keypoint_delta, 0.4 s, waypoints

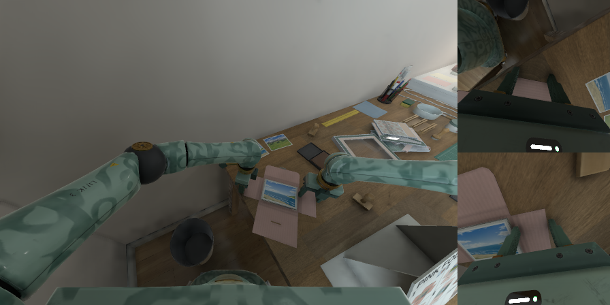R 321 575 255, -3 100 2, 95 4 -32, 59. L 62 576 312, 0 100 0, 32 0 95, 58. Base. Head 0 50. Camera 588, 0 77 64, 100 0 0

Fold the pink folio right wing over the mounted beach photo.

R495501502502499500493500503 L507500498 B500500500
